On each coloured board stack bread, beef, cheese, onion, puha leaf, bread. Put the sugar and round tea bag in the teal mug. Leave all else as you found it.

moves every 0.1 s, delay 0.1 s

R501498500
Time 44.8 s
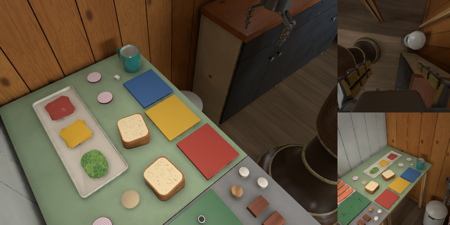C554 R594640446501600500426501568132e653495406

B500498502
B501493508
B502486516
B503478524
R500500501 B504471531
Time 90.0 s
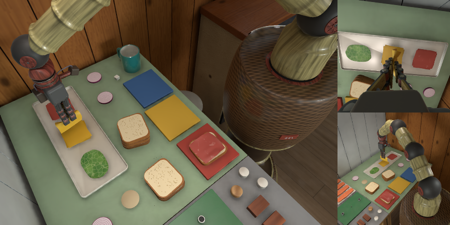C554 R420657363498600501428498570003e512531379

R553485499505502503500
R560497498506502504500
R560499498505502504500
R560499498505503503500
R560499498505503503500
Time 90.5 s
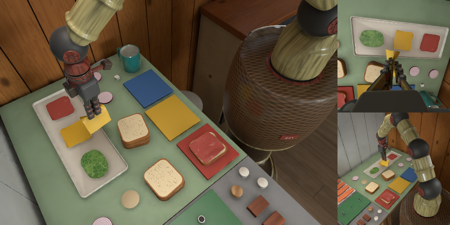C554 R447652362491599509432487572003e531511376

R560498498505503503500
R560499498505502504500
R560498498505502504500
R560499498505503503500
R560499498505503503500
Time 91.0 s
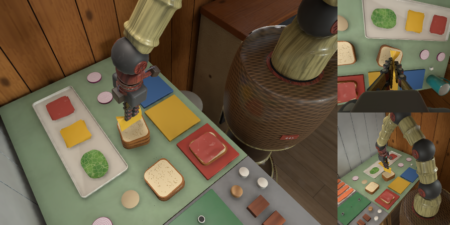C554 R477652361484597518436476573003e549500372

R559501499505503503500
R559504499505503504500
R559506499505503504500
R558509498505503504500
R554510498505503503500
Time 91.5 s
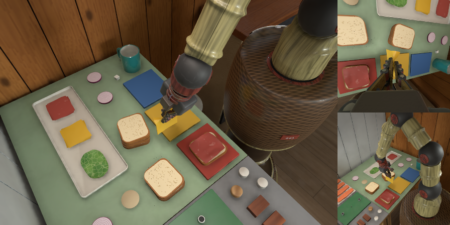C554 R506654360477593527441465573003e566498368

R545511499504502502500
R536510500503502501500
R524507500501502501500
R515503500501501501500
R508500501
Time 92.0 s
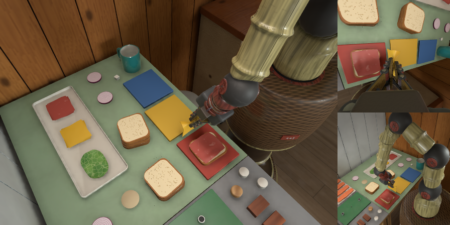C554 R525659359474591533445458573003e573500364

hold
R501499501
hold
hold
hold
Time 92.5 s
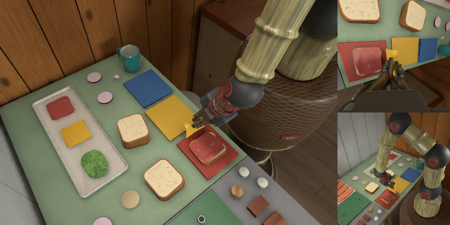C554 R526659359474591534445458572003e573500364

hold
R501499501
R502502500
R503506498
R507508493
